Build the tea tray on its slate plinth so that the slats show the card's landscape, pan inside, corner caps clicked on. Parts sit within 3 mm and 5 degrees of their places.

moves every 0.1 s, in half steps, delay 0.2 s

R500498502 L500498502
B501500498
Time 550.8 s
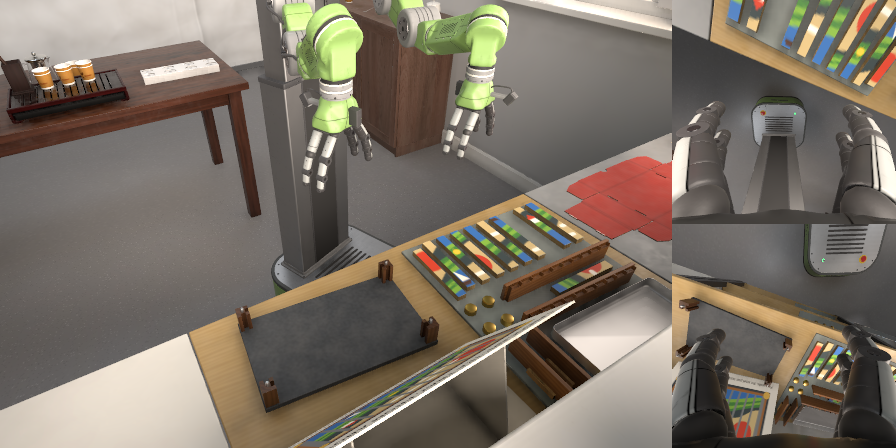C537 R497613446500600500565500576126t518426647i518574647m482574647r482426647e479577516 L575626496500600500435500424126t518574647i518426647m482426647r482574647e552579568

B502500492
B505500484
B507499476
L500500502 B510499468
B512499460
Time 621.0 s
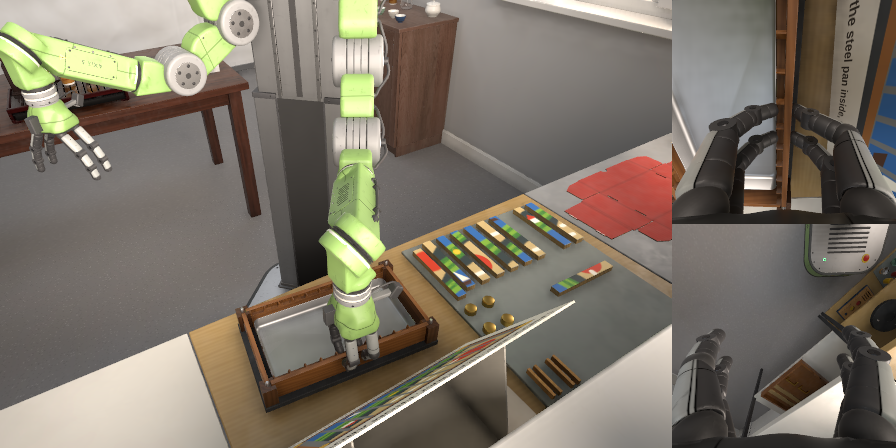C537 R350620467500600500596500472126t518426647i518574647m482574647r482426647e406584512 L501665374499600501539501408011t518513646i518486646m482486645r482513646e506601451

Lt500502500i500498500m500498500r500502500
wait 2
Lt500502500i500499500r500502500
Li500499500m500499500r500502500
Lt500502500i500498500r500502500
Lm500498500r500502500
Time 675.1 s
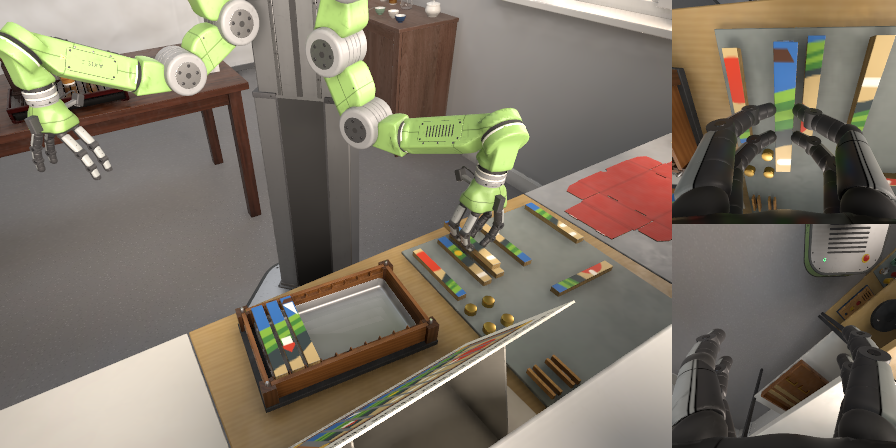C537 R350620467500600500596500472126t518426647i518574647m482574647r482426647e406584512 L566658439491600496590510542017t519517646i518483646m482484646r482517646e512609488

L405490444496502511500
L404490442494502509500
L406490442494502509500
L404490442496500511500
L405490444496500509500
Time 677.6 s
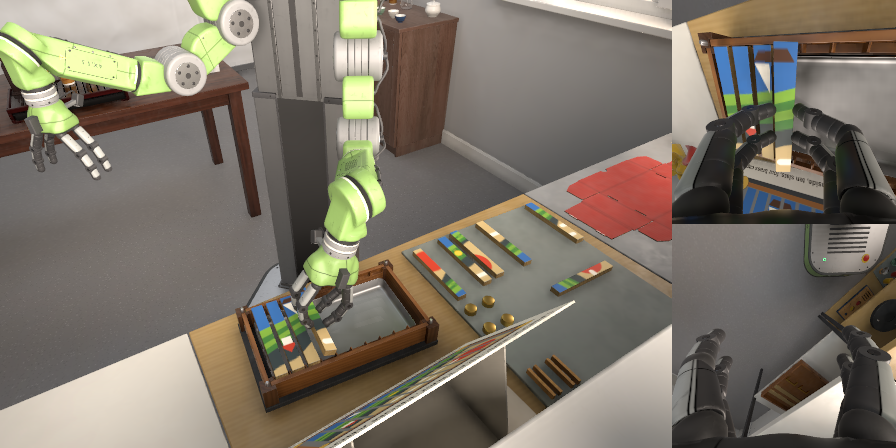C537 R350620467500600500596500472126t518426647i518574647m482574647r482426647e406584512 L484658390469594487587534536017t519517646i518483646m482484646r482517646e508612474

Lt500498499i500503499m500503499r500497499
L500502502t500501500i500499500m500499500r500501500
Lt500501500i500499500m500499500r500501500
Lt500502500i500498500m500498500r500502500
Lt500502500i500498500m500498500r500502500
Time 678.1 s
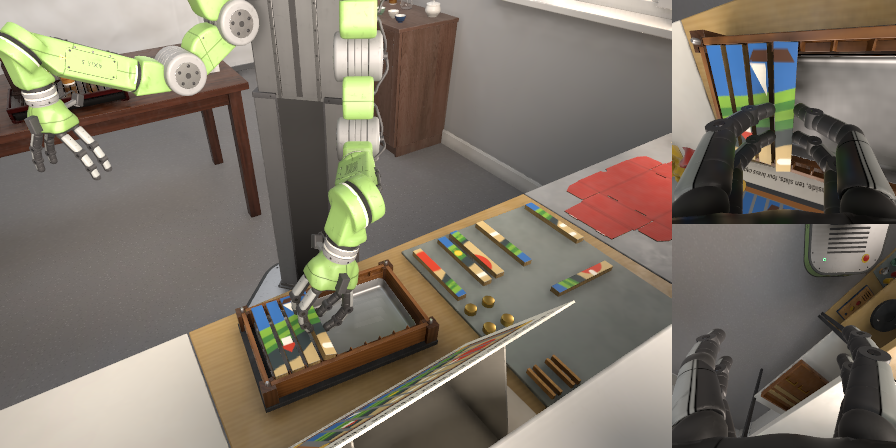C537 R350620467500600500596500472126t518426647i518574647m482574647r482426647e406584512 L484660390469594487587534536020t519518646i518482646m482482646r482518646e508612474

L502498502t500502500i500498500m500498500r500502500
Lt500502500i500498500m500498500r500502500
Lm500498500
Lt500501500i500499500r500501500
Li500499500
hold
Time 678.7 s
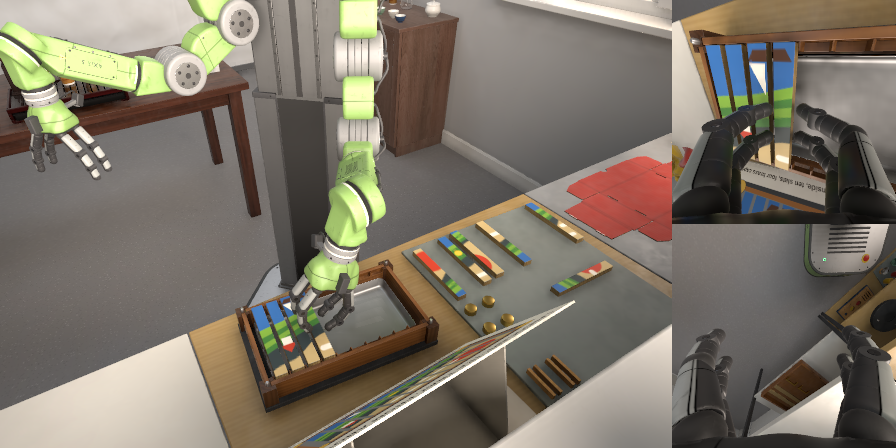C537 R350620467500600500596500472126t518426647i518574647m482574647r482426647e406584512 L484660390469594487587534536026t519521646i518479646m482479646r482521646e508612474

hold
L500472502
L507448507t500499500i500501500m500501500r500499500
L530454521502500498500t500497499i500505499m500505499r500495499
L556474539503498493500t500499500i500501500m500501500r500499500
L574492550504498491500t500498499i500504499m500504499r500496499
L583506556506498491500t500501501i500499501m500499501r500501501
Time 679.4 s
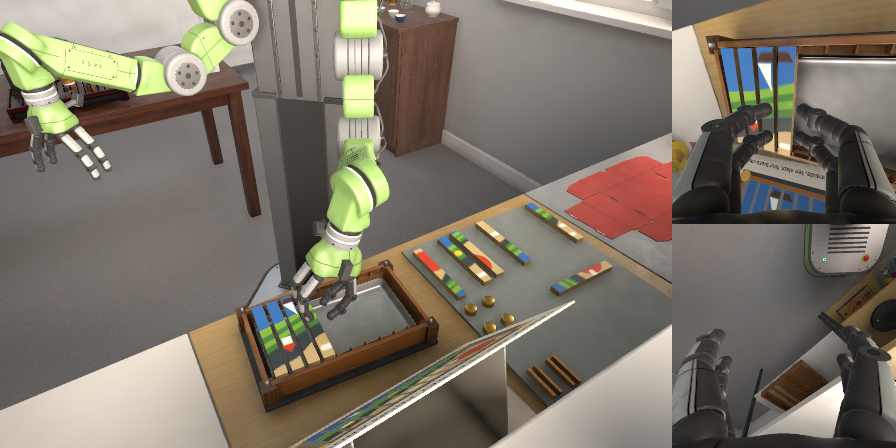C537 R350620467500600500596500472126t518426647i518574647m482574647r482426647e406584512 L487653391469594487587533536025t519520646i518480646m482480646r482520646e508611475

L586514560506498491500
L586514560506498489500
L586514560506498489500i500499500m500499500r500501500
L586514558506498489500
L588514559506498489500
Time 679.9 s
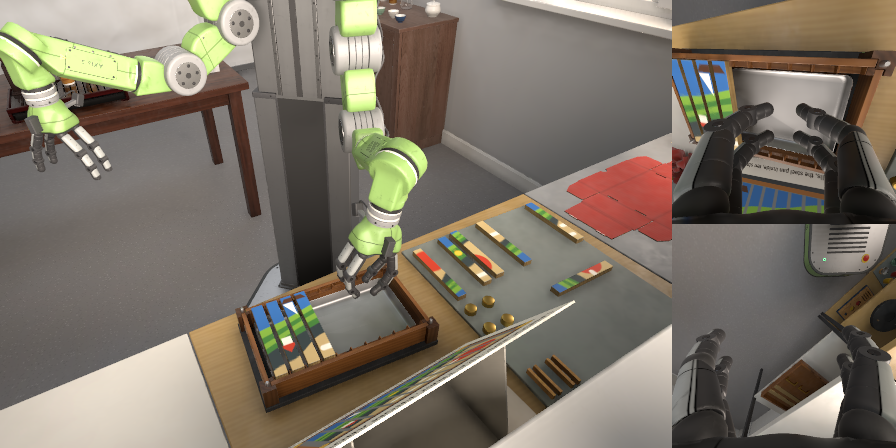C537 R350620467500600500596500472126t518426647i518574647m482574647r482426647e406584512 L509654406477597490589525539024t519521647i518480647m482480647r482520647e510612486

L588514559506498489500
L588514559506498489500
L588514559506498489500
L586514562506498489500
L586514562506498489500
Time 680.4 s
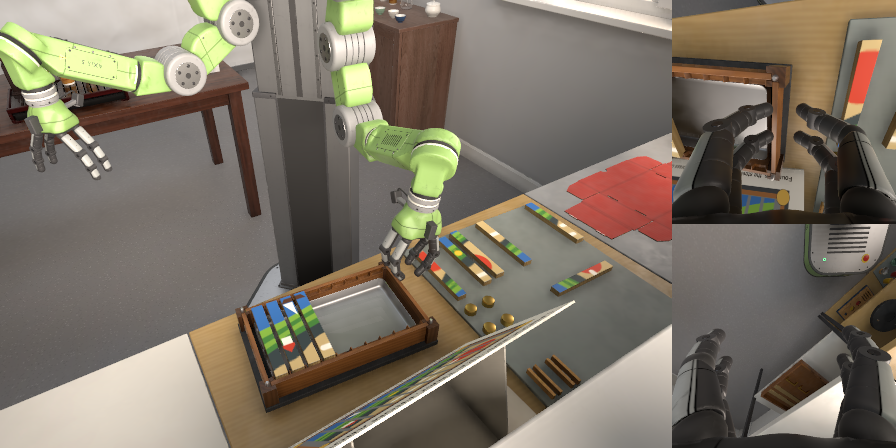C537 R350620467500600500596500472126t518426647i518574647m482574647r482426647e406584512 L532657421486599494590516542025t519521647i518480647m482480647r482520647e508611492

L588514559506498487500
L586514558506498487500
L579516555506498489500
L567518547504498491500
L546522532503500493500
